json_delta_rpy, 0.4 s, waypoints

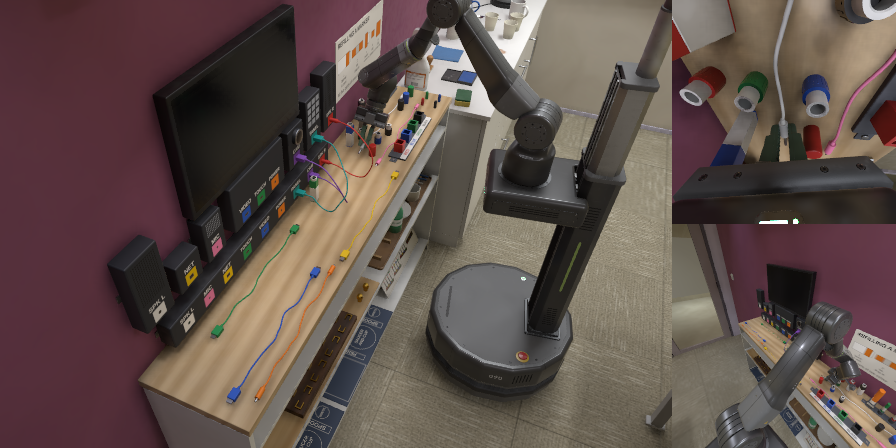R 603 -89 26, 18 41 -89, -98 9 -16, 11. Base. Camera 284 1505 1113, 19 -72 -67, -97 -25 0

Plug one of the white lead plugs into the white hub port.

{"arm": {"position": {"x": 2.5, "y": -9.7, "z": 40.0}, "grip": 0.00}, "base": {"forward": 0.2, "left": 0.2, "turn_left": 0.0}}
